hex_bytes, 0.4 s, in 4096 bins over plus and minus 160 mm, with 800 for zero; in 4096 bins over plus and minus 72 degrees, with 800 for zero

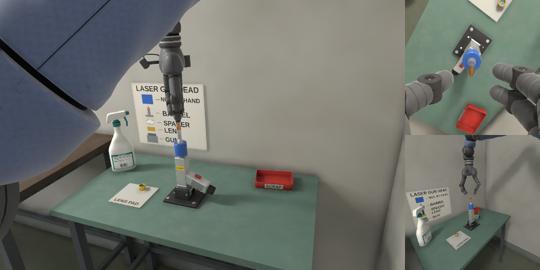R -89 231 795, 0 100 0, -16 0 99, 46, tips 0 -35 176, 15 33 178, -15 33 178. Base. Camera 525, -2 36 93, 100 6 0

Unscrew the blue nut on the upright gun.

7E37D4B648027FC815AF2800800800800800800800800800800800800
